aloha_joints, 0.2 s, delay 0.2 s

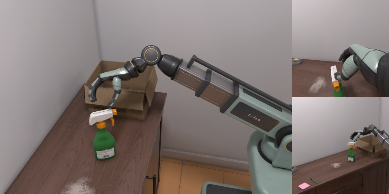R joints 2 113 84 78 35 -62 12, 709 115 250, 17 65 -74, 98 -7 17, 48, tips 16 18 124, 21 79 125, 4 82 125, -13 82 122. Torso joints 462. Camera 411 763 802, 17 -78 -61, -98 -21 0
[0.041, 1.973, 0.084, 0.078, 0.609, -1.090, 0.201, 0.50, 0.016, 0.018, 0.124, 0.021, 0.079, 0.125, 0.004, 0.082, 0.125, -0.013, 0.082, 0.122, 0.462]

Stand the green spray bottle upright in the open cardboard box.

[-0.112, 2.038, 0.079, 0.073, 0.088, -1.102, 0.738, 0.57, 0.015, 0.013, 0.124, 0.021, 0.081, 0.125, 0.004, 0.081, 0.125, -0.013, 0.083, 0.121, 0.462]
